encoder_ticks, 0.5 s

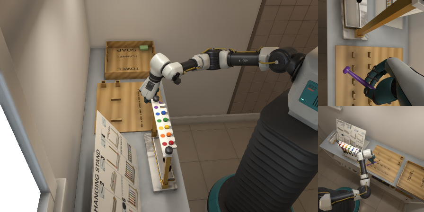R joints 13 65 96 55 -94 -14, 380 -581 128, -43 -33 -84, 86 15 -49, 7, tips 16 35 124, 24 57 125, 6 57 126, -10 41 57, -22 41 52. Torso joints 345. Base. Camera 1075 166 1016, -52 -52 -68, -74 67 6
2195,2784,3135,2670,982,1884,7,16,35,124,24,57,125,6,57,126,-10,41,57,-22,41,52,345,0,0,2048

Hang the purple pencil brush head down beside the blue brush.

2044,2762,3378,2357,919,2515,0,17,47,120,23,51,123,6,51,123,-10,42,57,-21,41,52,345,0,0,2048
